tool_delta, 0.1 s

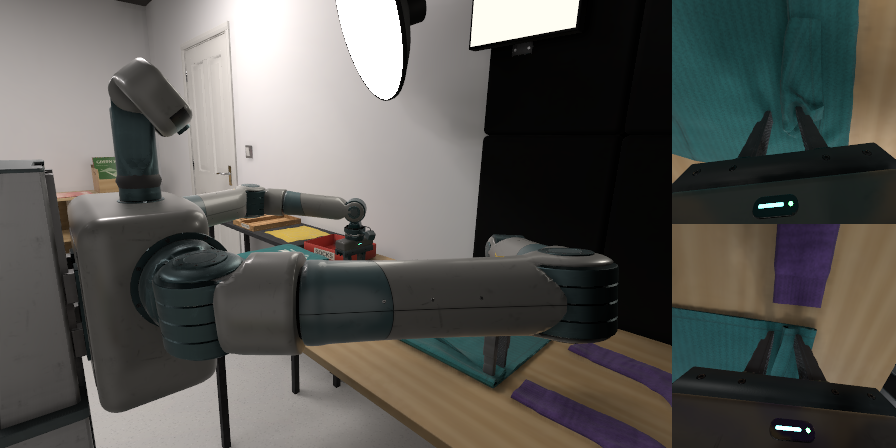R 352 488 748, 0 100 0, -76 0 -65, 38. L 62 486 1192, 0 100 0, -76 0 -65, 44. Base. Camera 512, 0 22 97, 100 0 0

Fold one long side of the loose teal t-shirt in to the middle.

R500490497500500500506 L500490497500500501506
